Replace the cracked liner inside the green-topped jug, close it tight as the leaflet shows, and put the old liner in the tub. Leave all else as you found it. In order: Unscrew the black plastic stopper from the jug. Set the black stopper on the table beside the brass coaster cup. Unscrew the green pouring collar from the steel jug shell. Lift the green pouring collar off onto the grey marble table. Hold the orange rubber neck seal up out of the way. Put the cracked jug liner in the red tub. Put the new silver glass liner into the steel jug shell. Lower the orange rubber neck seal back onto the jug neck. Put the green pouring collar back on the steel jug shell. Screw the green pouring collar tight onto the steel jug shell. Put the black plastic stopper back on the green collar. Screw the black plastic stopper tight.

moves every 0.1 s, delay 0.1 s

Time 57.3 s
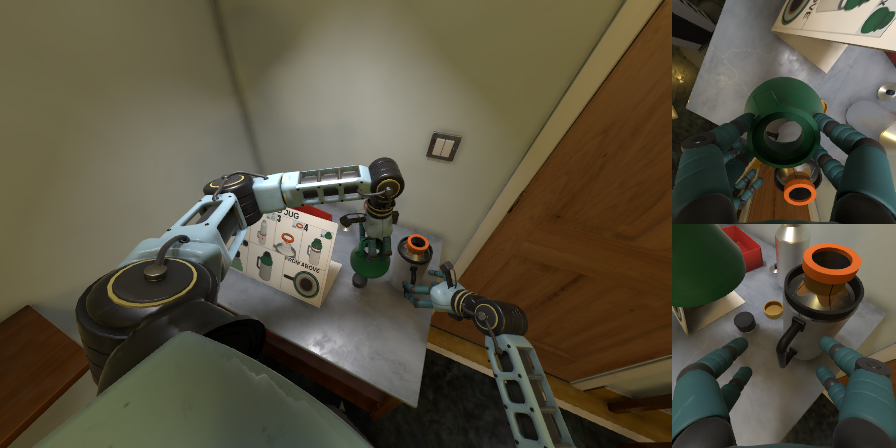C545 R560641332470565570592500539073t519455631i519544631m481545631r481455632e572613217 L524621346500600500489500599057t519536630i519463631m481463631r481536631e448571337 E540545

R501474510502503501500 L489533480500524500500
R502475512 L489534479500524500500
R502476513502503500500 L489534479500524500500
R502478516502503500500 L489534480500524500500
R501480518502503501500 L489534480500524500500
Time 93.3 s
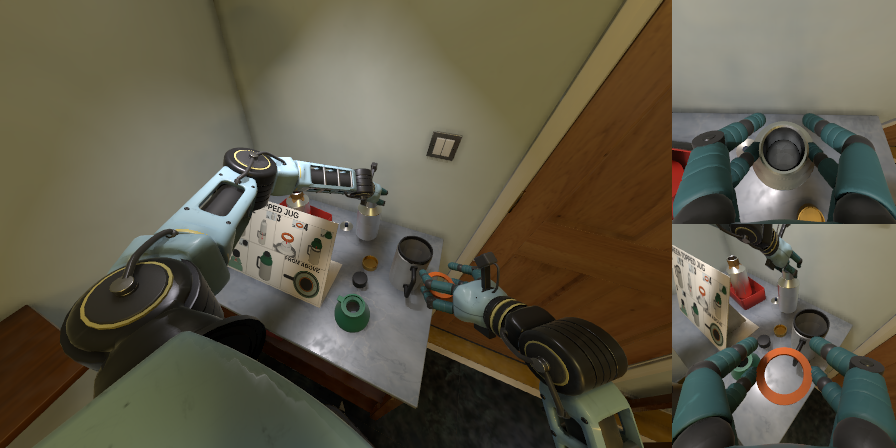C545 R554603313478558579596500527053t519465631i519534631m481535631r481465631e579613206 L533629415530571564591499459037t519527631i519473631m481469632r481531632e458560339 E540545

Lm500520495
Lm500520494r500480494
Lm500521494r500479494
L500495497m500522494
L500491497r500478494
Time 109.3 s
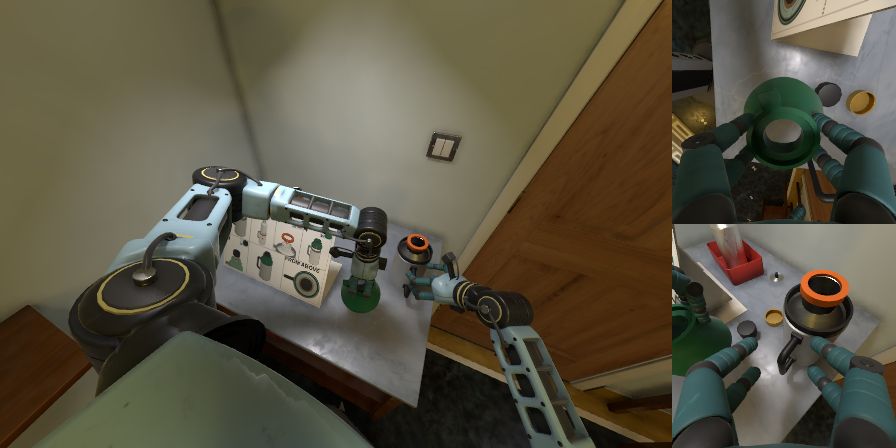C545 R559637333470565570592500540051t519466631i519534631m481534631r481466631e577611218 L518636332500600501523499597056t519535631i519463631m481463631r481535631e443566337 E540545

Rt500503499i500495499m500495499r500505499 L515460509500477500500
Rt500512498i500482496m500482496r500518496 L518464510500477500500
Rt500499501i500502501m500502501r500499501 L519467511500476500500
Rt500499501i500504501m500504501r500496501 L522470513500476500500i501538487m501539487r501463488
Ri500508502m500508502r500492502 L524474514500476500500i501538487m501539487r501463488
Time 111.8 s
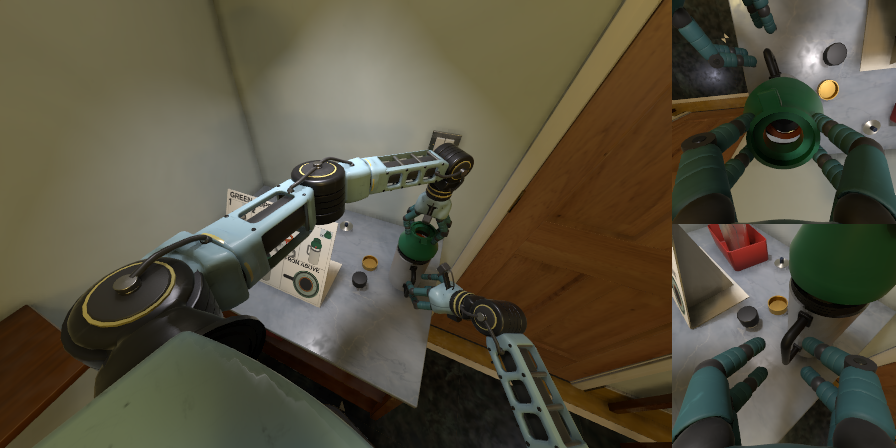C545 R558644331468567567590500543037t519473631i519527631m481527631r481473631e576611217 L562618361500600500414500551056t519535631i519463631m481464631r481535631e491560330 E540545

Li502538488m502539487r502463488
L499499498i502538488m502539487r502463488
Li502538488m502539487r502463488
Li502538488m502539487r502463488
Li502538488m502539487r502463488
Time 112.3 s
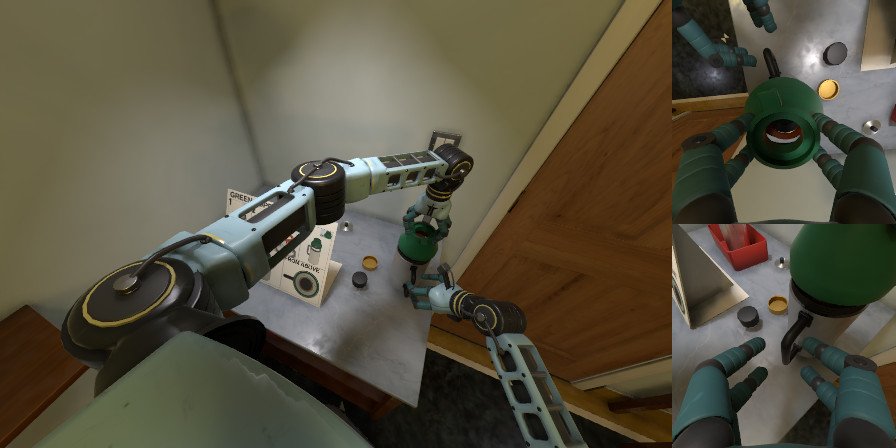C545 R558644331468567567590500543037t519473631i519527631m481527631r481473631e576611217 L562619361500600500414500551056t519535631i519463631m481464631r481535631e491560330 E540545

Li502538488m502539487r502463488
Li502538488m502539487r502463488
Li502538488m502539487r502463488
Li502538488m502539487r502463488
Li502538488m502539487r502463488
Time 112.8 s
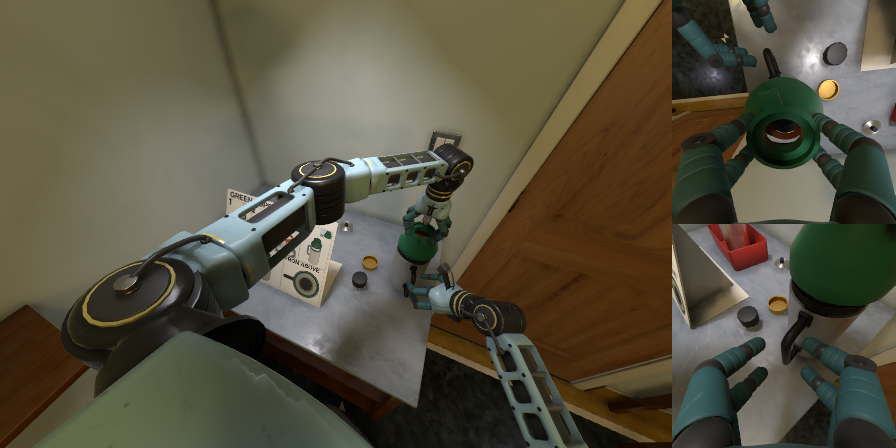C545 R558644331468567567590500543037t519473631i519527631m481527631r481473631e576611217 L562619361500600500414500551056t519535631i519463631m481464631r481535631e491560330 E540545

R499499500 L498499498i502538488m502539487r502463488
Li502538488m502539487r502463488
Li502538488m502539487r502463488
R499500499 Li502538488m502539487r502463488
Li502538488m502539487r502463488
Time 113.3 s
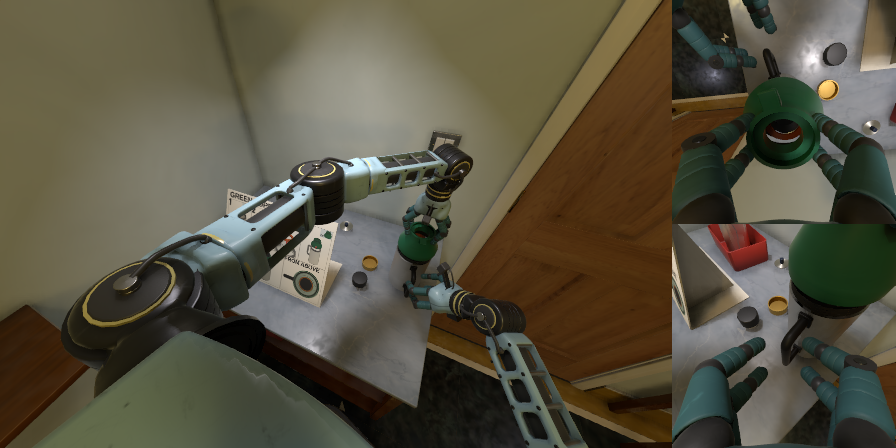C545 R558644331468567567590500543037t519473631i519527631m481527631r481473631e576611217 L562619361500600500414500551056t519535631i519463631m481464631r481535631e491560330 E540545

Li502538488m502539487r502463488
R500504499t500505500i500496500m500496500r500504500 L499499499500498500500i502538488m502539487r502463488
R500513501 L498500499500494499500i502538488m502539487r502463488
R499520504500501500500i500496500m500496500r500504500 L498503499500493499500i502538488m502539487r502463488
R498521507t500503500i500496500m500496500r500504500 L498507499i502538488m502539487r502463488
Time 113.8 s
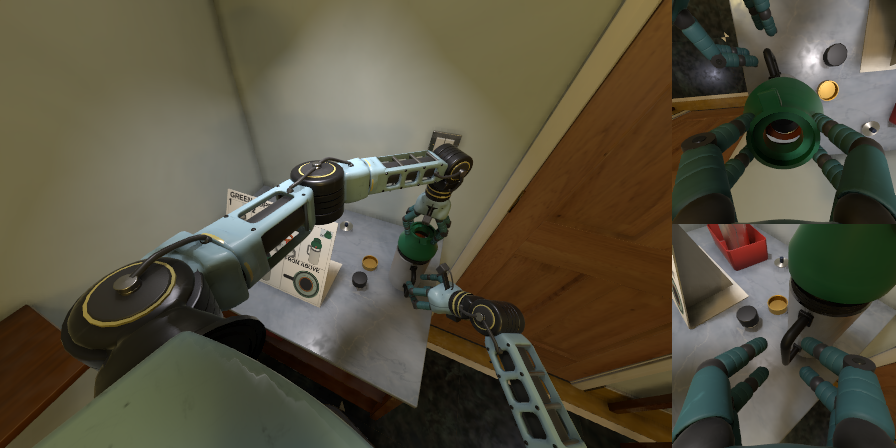C545 R558645331468567567590500543032t519477631i519525631m481525631r481476631e576611218 L562619361500600500413500549056t519535631i519463631m481464631r481535631e491560330 E540545

R496518509t500503499i500495499m500495499r500505499 L499510498i502538488m502539487r502463488
R495515510t500510497i500484495m500484495r500516495 L499511498i502538488m502539487r502463488
R495511509t500509500i500491500m500491500r500509500 L500508498i502538488m502539487r502463488
R497506505t500502499i500496499m500496499r500504499 L499504499i502538488m502539487r502463488
R498502502t500509497i500487495m500487495r500513495 Li502538488m502539487r502463488
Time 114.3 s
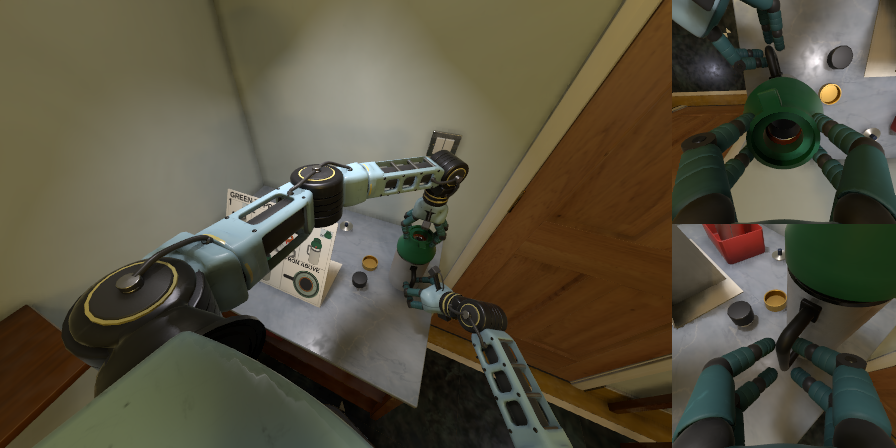C545 R557654336468567567591501542011t519486629i519513628m481513628r481487628e573611222 L561623361500600500411500545056t519535631i519463631m481464631r481535631e491562330 E540545

Rt500502501i500499502m500499502r500501502 L499500498i503538488m502539487r503463488
Rt500500502 Li503538488m503539487r503463488
Rt500499503i500508503 Li503538488m503539487r503463488
Rt500505498i500491497m500491497r500509497 Li503538488m503539487r503463488
Rt500515493i500478488m500478488r500522488 Li503538488m503539487r503463488
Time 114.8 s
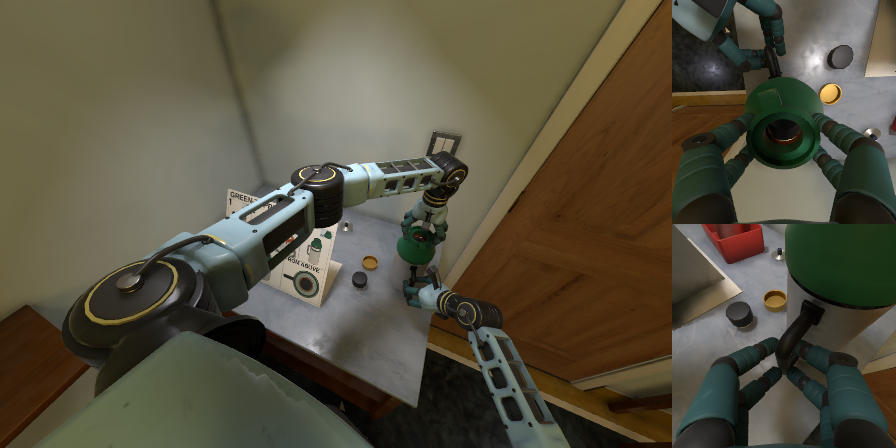C545 R556654337468567567591500542007t519488631i519511631m481511631r481489631e573611223 L562623361500600500411500546056t519535631i519463631m481464631r481535631e491562330 E540545

Rt500500501i500499501m500501501r500499501 L499500499500512500500i503538488m503539487r503463488
Rt500496503m500505502r500495502 L499500499500533500500i503538488m503539487r503463488
Rt500494503i500506503m500506502r500494502 L499500499500552500500i503538488m503539487r503463488
Rt500497501m500504501r500496501 L499500499500562500500i503538488m503539487r503463488
Rt500499500i500502501 L499500498500565500500i503538488m503539487r503463488
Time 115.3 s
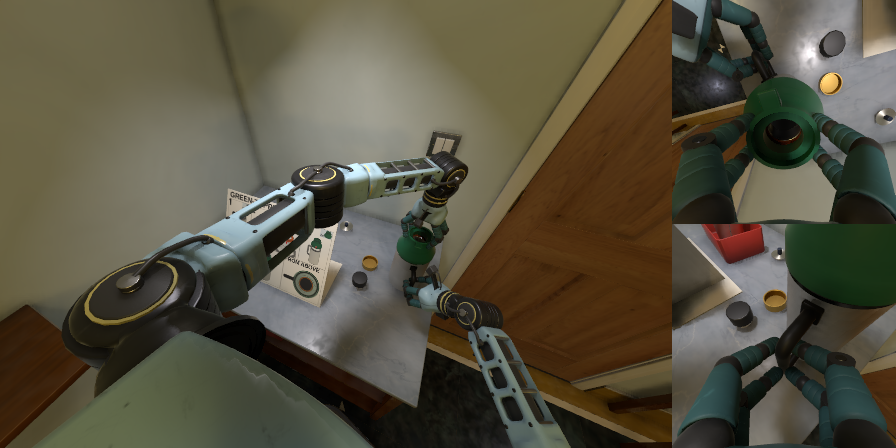C545 R556654337469567567591500542004t519489631i519510631m481510631r481490631e573611223 L561623361500600500429500571056t519535631i519463631m481464631r481535631e491562330 E540545

Ri500500499m500500501r500500501 L499500498501566500500i503538488m503539487r503463488
Ri500499500m500499500r500501500 L499500498501567500500i503538488m503539487r503463488
L499500499500567500500i503538488m503539487r503463488
L499500499500567500500i503538488m503539487r503463488
L499500499500566500500i503538488m503539487r503463488
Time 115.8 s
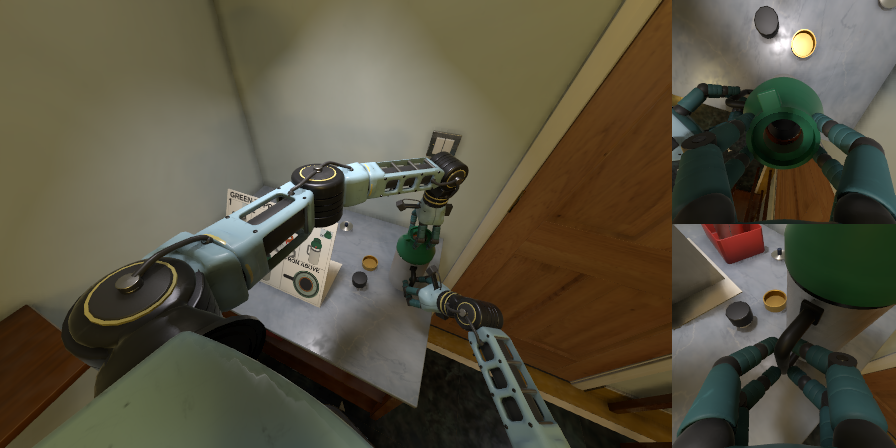C545 R556654336469567567591500542006t519488631i519511631m481511631r481489631e573611223 L562623361500600500521500598056t519535631i519463631m481464631r481535631e491562330 E540545

L498500499501566500500i503538488m503539487r503463488
L498500499501566500500i503538488m503539487r503463488
L498500499501566500500i503538488m503539487r503463488
L499500499500566500500i503538488m503539487r503463488
L499500499500566500500i503538488m503539487r503463488
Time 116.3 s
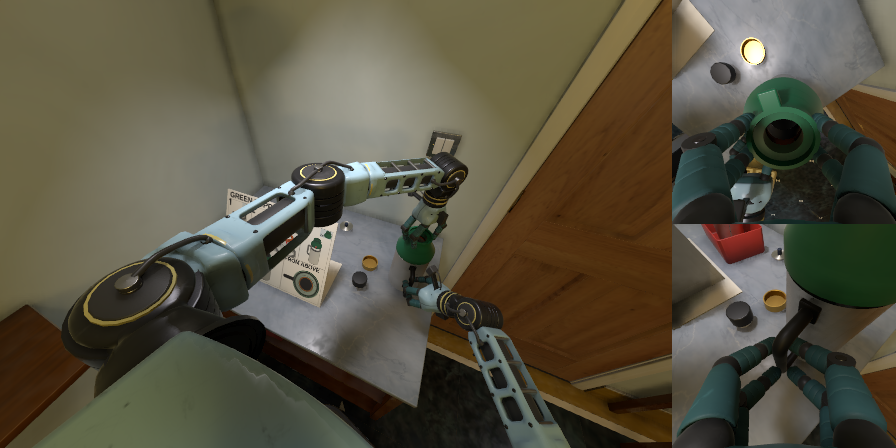C545 R556654337469567567591500542006t519488631i519511632m481511631r481489631e573611223 L561624361500600500593500536056t519535631i519463631m481464631r481535631e491561330 E540545

L499500499500566500500i503538488m503539487r503463488
L499500500500556500500i503538488m503539487r503463488
Rt500501500 L499500500500536500500i503538488m503539487r503463488
L499500499500518500500t499487498i502520496m502521496r502481496
Rt500501499 L499499499t500499500i500499500m500499500r500499500
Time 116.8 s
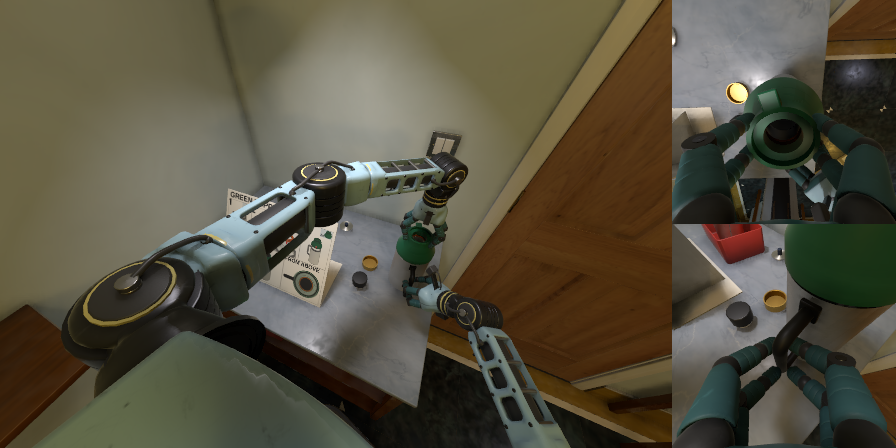C545 R556654337469567567591500542006t519488631i519511632m481511631r481489631e573611223 L562624361500600500587500451056t519535631i519463631m481464631r481535631e492561330 E540545

L499493499501497499500t500502500i500498500m500498500r500502500
L499483499501488499500t500504500i500496500m500496500r500504500
L499479499500474500500t500509500i500492500m500492500r500509500
L499484498500456500500t500510500i500492500m500491500r500510500
L499493498500442500500t500506500i500495500m500495500r500507500
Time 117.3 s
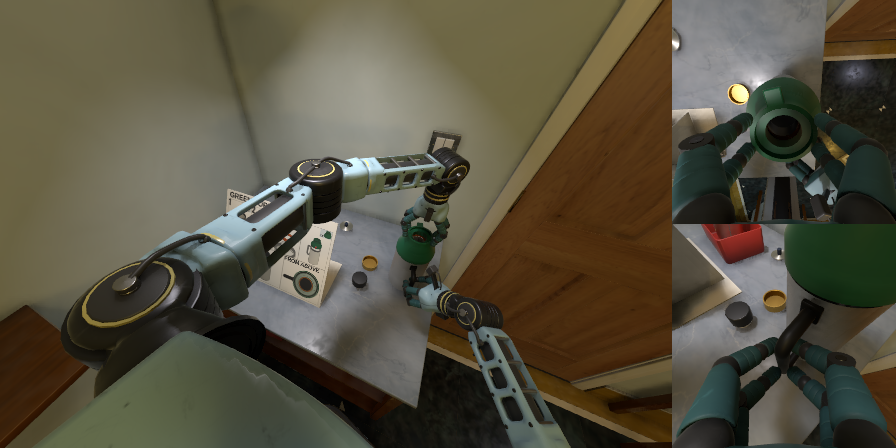C545 R556654336468567567591500542005t519489631i519511632m481511631r481489631e572611222 L561620361501600500591500458065t519540631i519459631m481459631r481540631e490559331 E540545

L499498498500435500500r500503500
L499500498499433500500
L499500498499432500500r500499500
L499499498500432500500t499499500
L499499498500432500500
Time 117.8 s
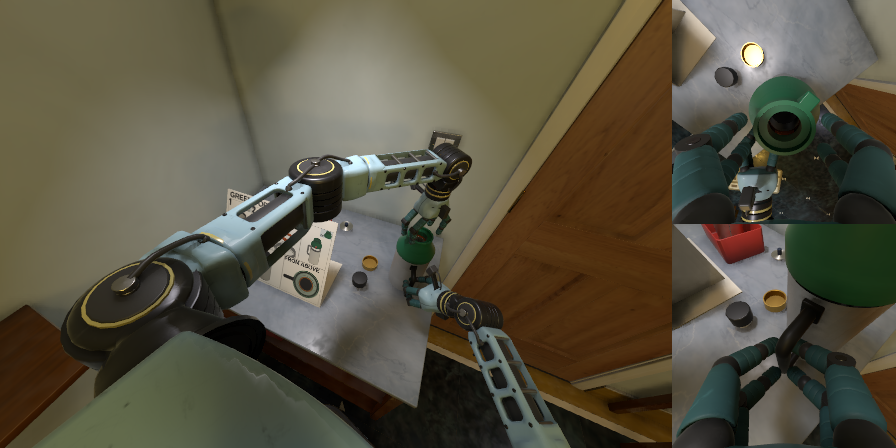C545 R556654336469567567591500542005t519489631i519511632m481511631r481489631e573611223 L561618361500600500588500548076t519546631i519454631m481454631r481546631e490559331 E540545

L499499498500432500500
L499499499500432500500
L499499499500432500500
L500499499500432500500
L499499498500432500500
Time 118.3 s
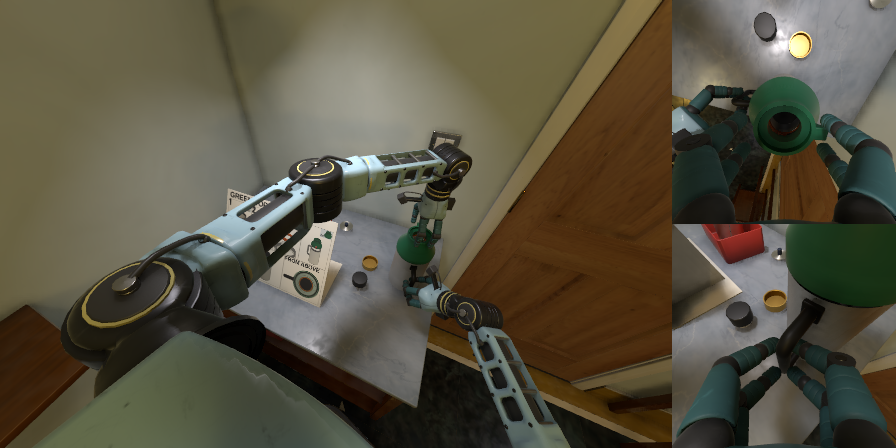C545 R556654336469567567591500542005t519489631i519511632m481511631r481489631e573611223 L561618361500600500504500600075t518545631i519454631m481454631r481546631e490559331 E540545

L499499498500433500500
L499505498500441499500
L499516498500455499500
L499520498500471500500t500487500i500512500m500512500r500488500
hold
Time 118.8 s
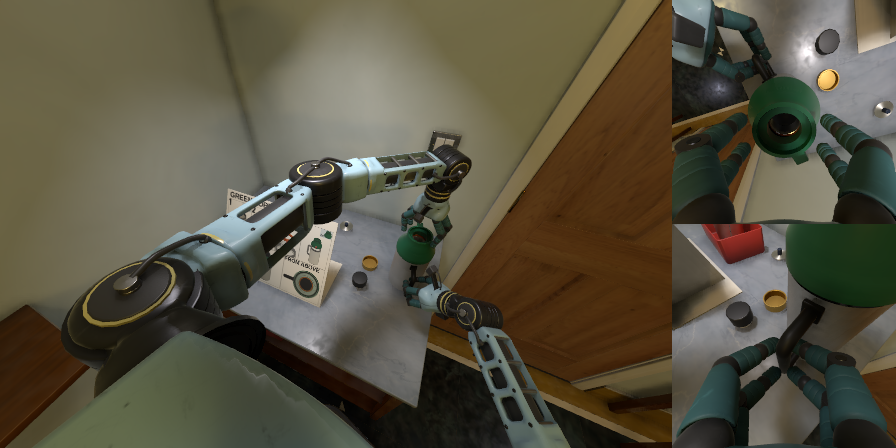C545 R556654337469567567591500542005t519489631i519511632m481511631r481489631e573611223 L561620361500600501423500564075t518545631i519454631m481454631r481546631e490561331 E540545

L500505499500495500500t500488500i500512500m500512500r500488500
Lt500497500i500504500m500505500r500495500
Lt500487498i500518497m500521497r500481497
Lt500477495i500533491m500535491r500467491
Lt500474493i500537488m500539488r500462488
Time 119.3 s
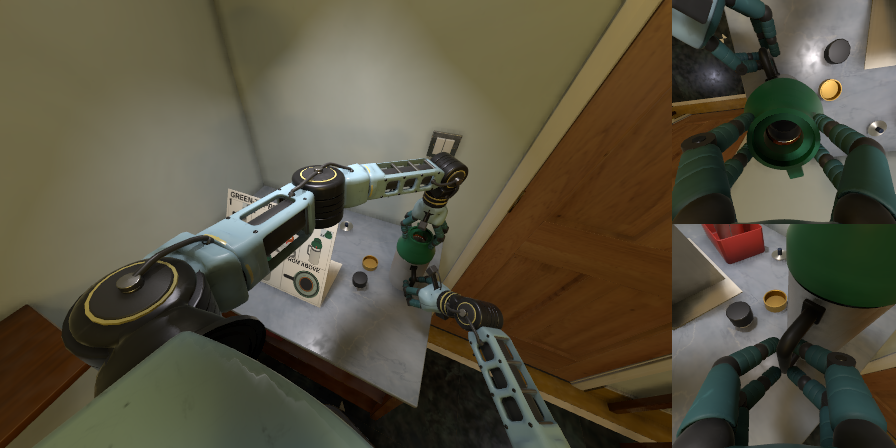C545 R557654337469567567591500542005t519489631i519511632m481511631r481489631e573611223 L562624361500600500415500553058t518537631i519463631m481461631r481537631e491562330 E540545

Li500536489
L499499498500501500500
L499499498500503500500t500476494r500464489
L500499498500515500500
L500499498500535500500
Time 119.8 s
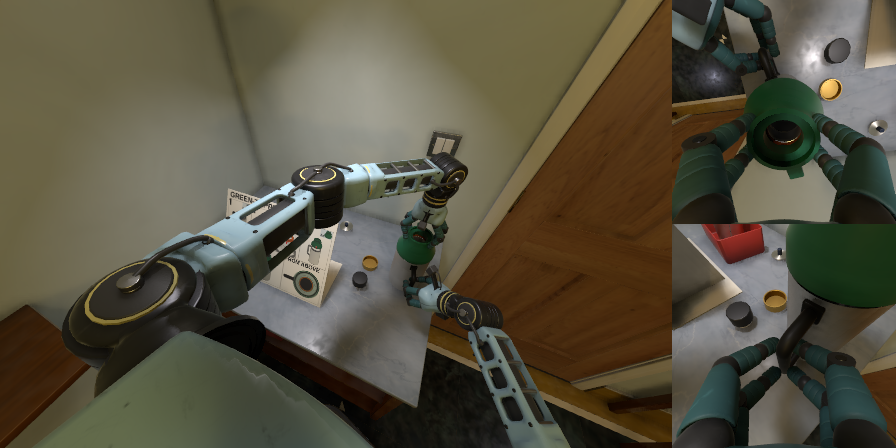C545 R557654337469567567591500542005t519489631i519511632m481511631r481489631e573611223 L562624361500600500416500554055t519535630i519464631m481463631r481536631e491562330 E540545

L500499498500553500500
L499499498500562500500
L499500498500565500500
L499500498501566500500
L499499498501566500500
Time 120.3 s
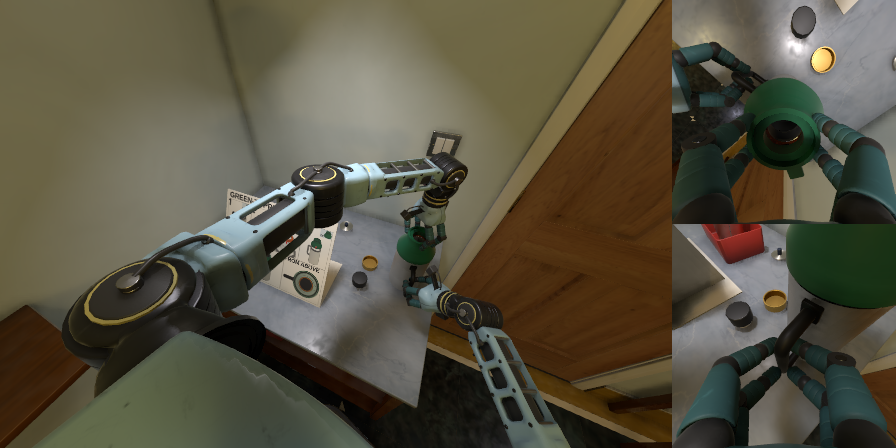C545 R556654336469567567591500542005t519489631i519511632m481511631r481489631e573611223 L562624361500600500473500596055t519535630i519464631m481463631r481536631e491562330 E540545

L499499498501566500500
Rt500500501 L499500499500565500500
L499500499500565500500
L498499498501566500500
L498499498501566500500
